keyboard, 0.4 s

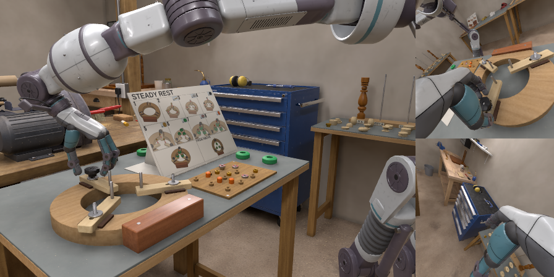R 532 -200 1516, 0 100 0, -5 0 100, 119, tips 21 -14 152, 30 130 154, 6 130 155. L -318 291 839, 0 100 0, -100 0 -7, 51, tips 22 -22 153, 34 -93 155, 10 -94 154. Base. Camera 373, 0 24 97, 100 0 0

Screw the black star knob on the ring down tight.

L> d1 q45 x1
